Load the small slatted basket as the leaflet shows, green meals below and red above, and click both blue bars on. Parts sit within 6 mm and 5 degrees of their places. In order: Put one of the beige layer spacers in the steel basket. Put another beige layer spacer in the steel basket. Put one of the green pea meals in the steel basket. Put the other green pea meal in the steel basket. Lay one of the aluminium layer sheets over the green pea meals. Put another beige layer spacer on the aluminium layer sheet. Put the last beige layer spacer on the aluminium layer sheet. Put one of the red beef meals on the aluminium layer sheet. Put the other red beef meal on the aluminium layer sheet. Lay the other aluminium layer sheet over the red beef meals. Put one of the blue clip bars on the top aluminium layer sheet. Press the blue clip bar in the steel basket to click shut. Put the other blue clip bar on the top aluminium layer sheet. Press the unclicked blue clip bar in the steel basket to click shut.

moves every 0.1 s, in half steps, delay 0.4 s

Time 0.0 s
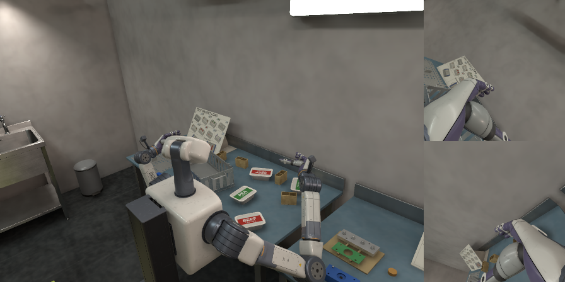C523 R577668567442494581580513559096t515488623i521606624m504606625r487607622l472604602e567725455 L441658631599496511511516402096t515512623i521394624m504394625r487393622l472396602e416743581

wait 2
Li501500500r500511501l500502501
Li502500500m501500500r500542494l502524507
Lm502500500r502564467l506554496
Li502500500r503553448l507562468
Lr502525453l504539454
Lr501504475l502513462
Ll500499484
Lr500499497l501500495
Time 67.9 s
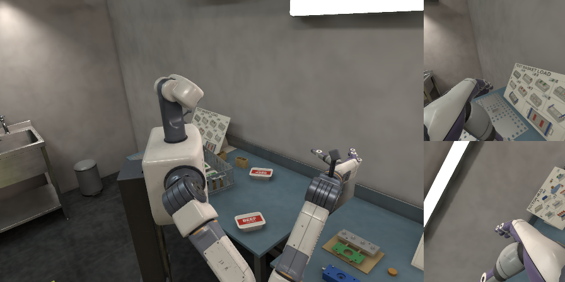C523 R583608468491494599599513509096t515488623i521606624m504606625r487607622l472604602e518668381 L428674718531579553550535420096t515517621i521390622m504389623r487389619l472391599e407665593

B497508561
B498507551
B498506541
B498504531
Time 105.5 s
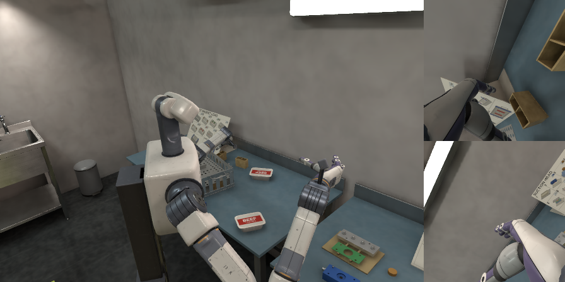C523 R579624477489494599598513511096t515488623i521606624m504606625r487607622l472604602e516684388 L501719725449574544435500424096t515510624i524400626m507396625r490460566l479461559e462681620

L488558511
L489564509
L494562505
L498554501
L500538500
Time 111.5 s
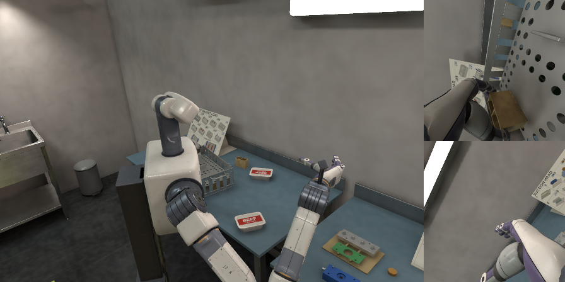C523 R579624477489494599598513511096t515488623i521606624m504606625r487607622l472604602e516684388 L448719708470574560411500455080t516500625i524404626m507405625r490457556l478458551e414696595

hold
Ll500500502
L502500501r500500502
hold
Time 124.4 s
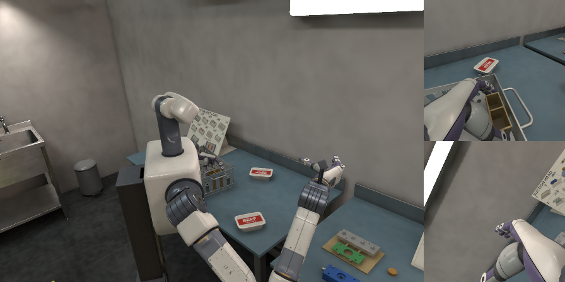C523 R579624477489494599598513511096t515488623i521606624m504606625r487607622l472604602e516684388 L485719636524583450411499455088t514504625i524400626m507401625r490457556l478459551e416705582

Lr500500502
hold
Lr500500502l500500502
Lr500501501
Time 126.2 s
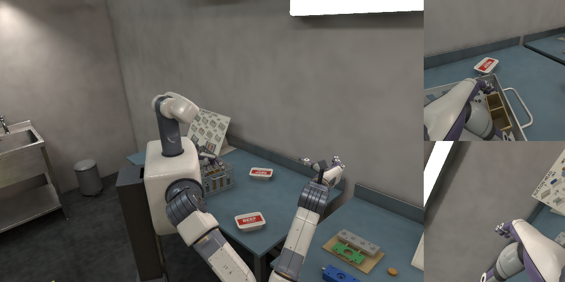C523 R579624477489494599598513511096t515488623i521606624m504606625r487607622l472604602e516684388 L485719636524583450411499455096t515511624i524396625m507396625r490460566l479461560e416705582

L590472528512472502500
L609498533515470500500
L611516534516470501500e561516512
L611526532516468503500
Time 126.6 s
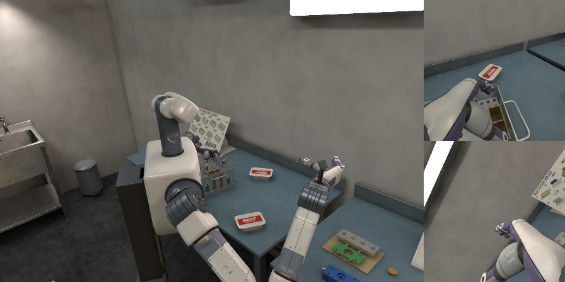C523 R579623477489494599598513511096t515488623i521606624m504606625r487607622l472604602e516684388 L490705638528585456415501447096t515511624i524396625m507396625r490460566l479461560e418703587

L610530532516468503500
L610532532516468503500
L611534532515468505500
L614534531515466507500
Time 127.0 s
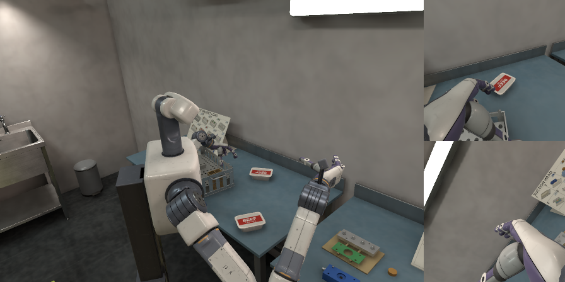C523 R579624477489494599598513511096t515488623i521606624m504606625r487607622l472604602e516684388 L510706645534589469426505433096t515511624i524396625m507396625r490460566l479461560e425705590

L611534532515466507500
L610538532515466507500
L606542528514468509500
L586550520512472508500
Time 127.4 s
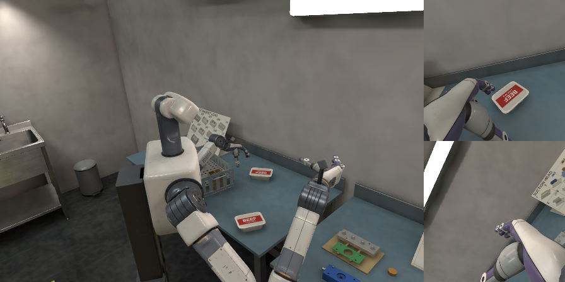C523 R579624477489494599598513511096t515488623i521606624m504606625r487607622l472604602e516684388 L531712652536592485442510419096t515511624i524396625m507396625r490460566l479461560e440707592

L555554513510478507500
L526542504507486504500
hold
hold
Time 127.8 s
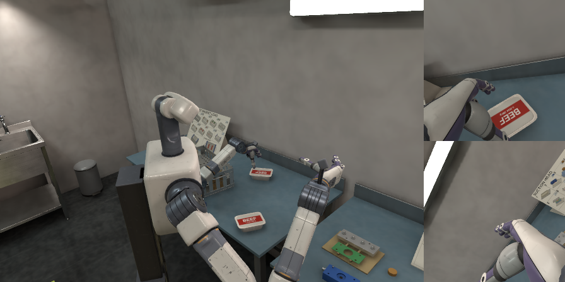C523 R579624477489494599598513511096t515488623i521606624m504606625r487607622l472604602e516684388 L554721659532595503463516409096t515511624i524396625m507396625r490460566l479461560e464708591

hold
hold
L502502501
Li500499500
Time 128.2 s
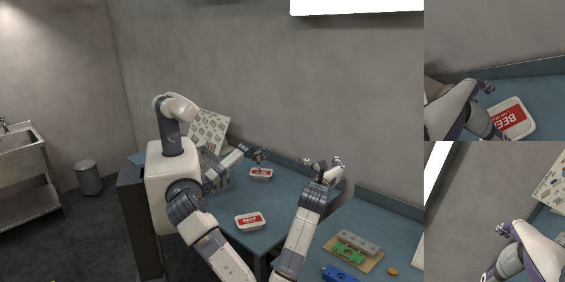C523 R579624477489494599598513511096t515488623i521606624m504606625r487607622l472604602e516684388 L557726660530595508468518407096t515511624i524396625m507396625r490460566l479461560e468708589

Lt500503499i499495499m500498500r500500501
Lt499511495i499487494m499491496r499498515l500501505
Lt498519490i498477486m498482490r497476541l499493528
Lt501522485i498480485m498480487r496434545l494460544
Lt498515488m498487490r497414523l489422525
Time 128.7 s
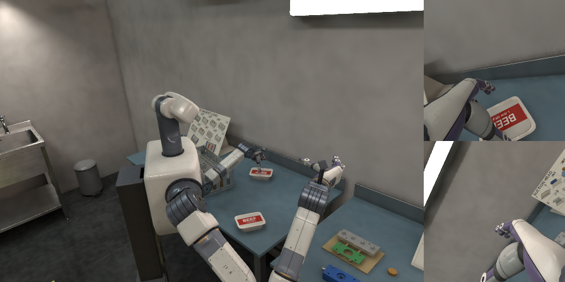C523 R579624477489494599598513511096t515488623i521606624m504606625r487607622l472604602e516684388 L557726660530595508468518407096t515511624i524396625m507396625r490460566l479461560e468708589

Lt499508492i499494493m499490491r500438502l492423499
Lt500503496i500497496r502472492
Lr501488494l500482485
L500504500t502497503i500509506m500506505r500500503l502506506
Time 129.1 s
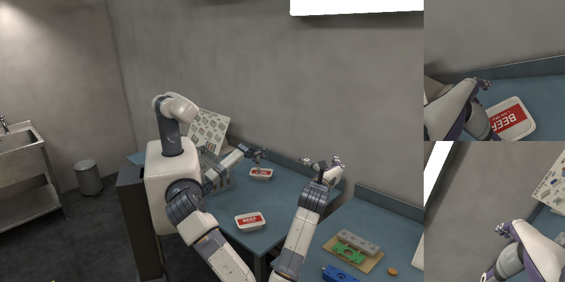C523 R579624477489494599598513511096t515488623i521606624m504606625r487607622l472604602e516684388 L557726660530595508468518407096t515531612i522374613m505377615r487422614l477443599e468708589

L504526501t501488510i500513510m500511510r500508508l502511510
L508552502m500511509r500512509l502511510
L508566502t500489508i500511508m500512509r500511507
L506564502t500493504i500505503m500505504r500505503
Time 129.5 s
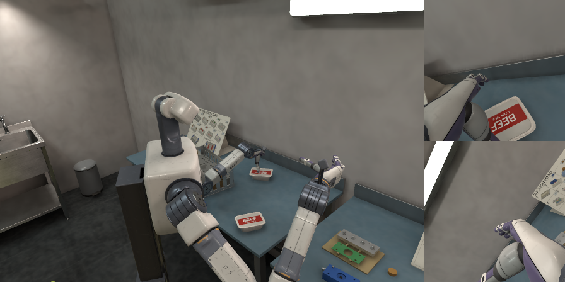C523 R579624477489494599598513511096t515488623i521606624m504606625r487607622l472604602e516684388 L557726660530595508468518407096t515536606i521371608m504370608r488373607l470378587e468708589

L502558501i500504503m500505503r500503502
L500548500t500496502i500502501m500503501r500501501
L500528500t500501500i500502501
Lt500498500i500506502m500504502
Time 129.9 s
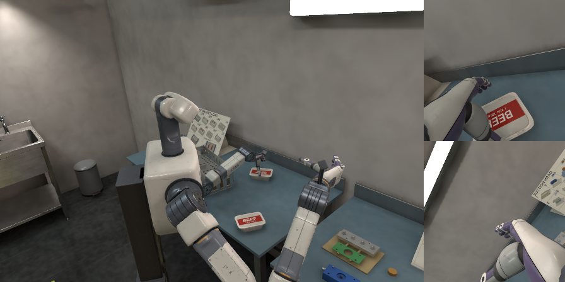C523 R579624477489494599598513511096t515488623i521606624m504606625r487607622l472604602e516684388 L559736660530595508468518407096t515524617i521385619m504384620r488385617l473391599e468709587

Lt500501500i500499500m500500501
Lt500495501i500503501m500501501r500507504l499505503
Lt500497502i500501501m500504502r500505503l500507505
Lt500488505i500511504m500512503r500512503l500512507
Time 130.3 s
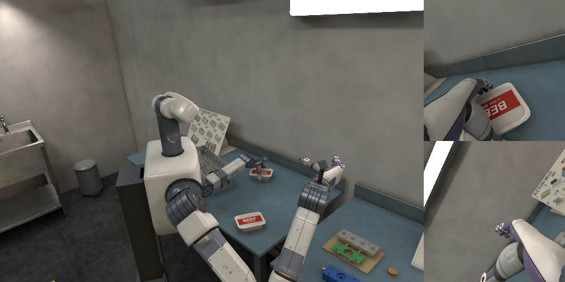C523 R579624477489494599598513511096t515488623i521606624m504606625r487607622l472604602e516684388 L559744660530595508468518407096t515520619i521389621m504388622r488387618l473391599e469710585

Lt500491504m500512502r500513501l500501501
Lt500491503i500509502m500510501r500513500
Lt500505498i500503501m500512500r500512500
L500502500m500512500r500505500
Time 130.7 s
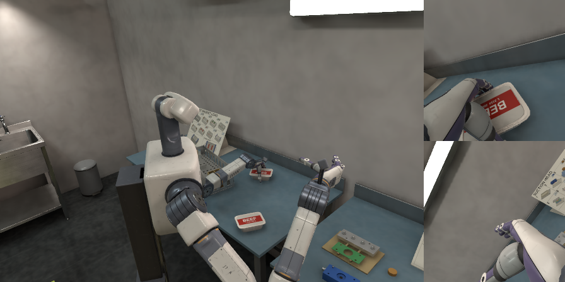C523 R579624477489494599598513511096t515488623i521606624m504606625r487607622l472604602e516684388 L559744660530595508468518407096t515517620i521391622m504389623r488391621l472397603e469710585

Lm500512500r500498500l500497498
Lt499491503i500506501m500498500r500499500
Lt499479505i500510501r500502500
Lt500474505i500512501m500496500r500503500
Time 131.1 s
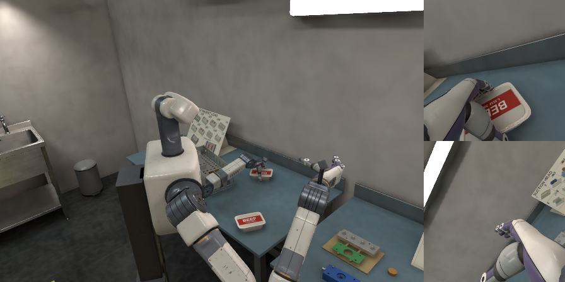C523 R579624477489494599598513511096t515488623i521606624m504606625r487607622l472604602e516684388 L559744660530595508468518407096t516514622i521398625m504406625r488407621l472398603e469710585

Lt501479504i499513502m500502500r500503500l500499499
Lt500484503i499515503m500505500r500504500
Lt500487503i499516503m500506500r500505501
Lm500505500r500505501
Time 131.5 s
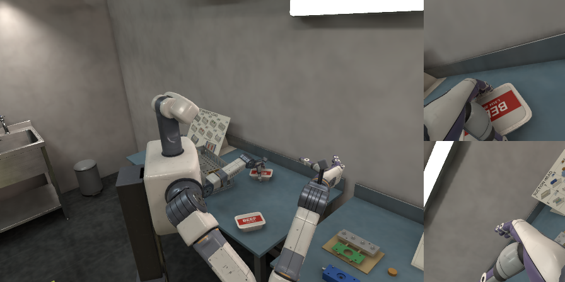C523 R579624477489494599598513511096t515488623i521606624m504606625r487607622l472604602e516684388 L559744660530595508468518407092t515511623i521400625m504407625r488406621l472395602e469710585

hold
L500482500500496500500t499483503i500515502m500503500r500503500
L500448500500492500500
L498412499500488500500
L494390500500484500500
